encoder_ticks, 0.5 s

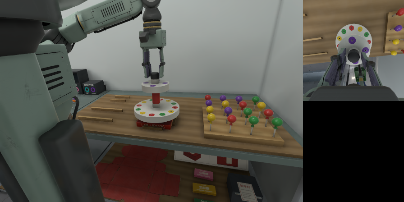R joints -34 119 64 104 55 105 115, 579 -187 220, 0 1 -100, -28 -96 -1, 42. Torso joints 606. Base. Camera 6 -255 335, 92 14 -38, 12 -99 -6
1662,3401,2775,3227,2672,3247,3357,42,606,0,0,2048

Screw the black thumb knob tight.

1658,3405,2777,3227,2667,3241,2623,42,606,0,0,2048
